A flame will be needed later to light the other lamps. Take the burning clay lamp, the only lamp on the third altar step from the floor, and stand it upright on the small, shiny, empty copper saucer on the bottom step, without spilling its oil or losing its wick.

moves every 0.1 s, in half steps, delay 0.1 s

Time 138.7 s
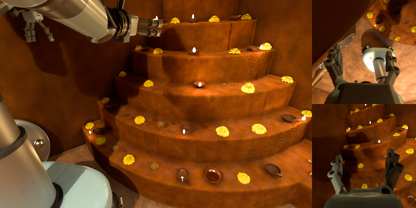C528 R486510405535507593590522464104e467478277 L349526480500600501597501477104e333496406

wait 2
R501506508498498499500
R506516522498494496500
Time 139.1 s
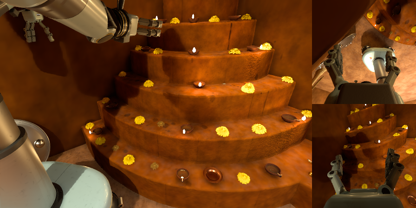C528 R486511406535508593591522464104e467478278 L349526480500600501597501477104e333496406

R512526537496490492500
R518534549493488490500
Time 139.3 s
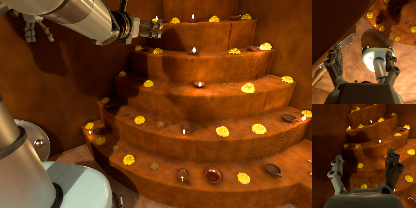C528 R487513409532508594592519467104e468481281 L349526480500600501597501477104e333496406

R525542559490486487500
R534548571488484486500
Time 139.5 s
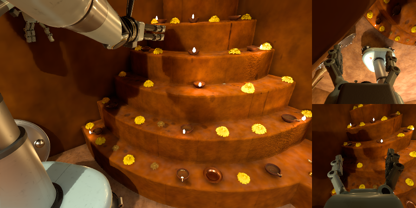C528 R490518415528509596595514471104e470484286 L349526480500600501597501477104e333496406

R546552582485484486500
R558554589481484486500
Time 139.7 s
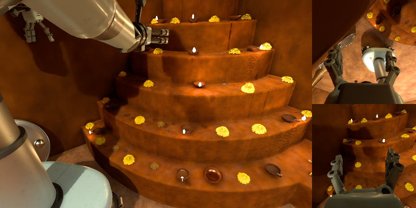C528 R494523424523512597597508476104e473489295 L349526480500600501597501477104e333496406

R571552592478486483500
R584548591476488485500
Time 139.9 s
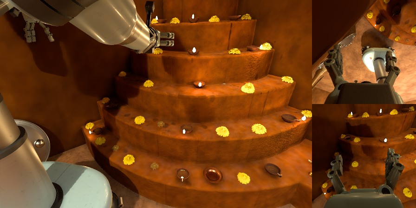C528 R501528434519518597598500481104e477492305 L349526480500600501597501477104e333496406

R596544588474492488500
R606536583473494489500
